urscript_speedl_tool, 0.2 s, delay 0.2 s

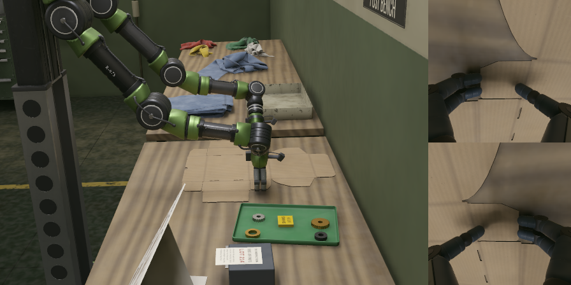R 121 815 1740, 0 99 11, -4 11 -99, 50, tips 0 -32 130, 12 35 131, -12 35 131. L 135 815 2079, 0 99 -11, -4 -11 -99, 50, tips 0 32 130, 12 -35 131, -12 -35 131. Base. Camera 819, -2 35 94, 100 5 0

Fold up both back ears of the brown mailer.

speedl(in_tool([0.000, -0.041, -0.089, 0.03, 0.01, 0.00]), a=5) # right
rq_move(185) # right
set_thumb([0.000, 0.000, 0.000]) # right
set_index([0.000, -0.005, -0.001]) # right
set_middle([0.000, -0.007, -0.002]) # right
speedl(in_tool([-0.005, 0.040, -0.090, -0.04, 0.01, 0.00]), a=5) # left
rq_move(185) # left
set_thumb([0.000, 0.000, 0.000]) # left
set_index([0.000, 0.007, 0.000]) # left
set_middle([0.000, 0.007, 0.000]) # left
set_base([0.000, 0.000, 0.00])
